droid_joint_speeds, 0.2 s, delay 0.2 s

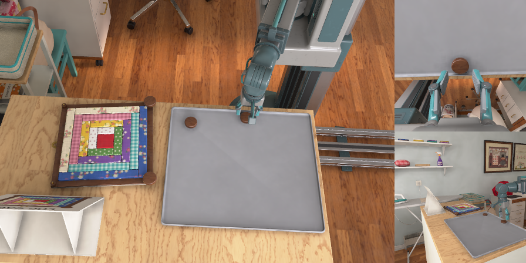R joints -72 88 7 7 -3 -97 -18, 194 415 49, 0 -16 -99, 100 0 0, 52. Torso joints 660. Camera 373 1256 1220, -1 -54 -84, -100 -3 3

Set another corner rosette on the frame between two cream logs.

[0.00, -0.11, 0.001, 0.001, 0.00, 0.11, 0.01, 0.46, 0.000]
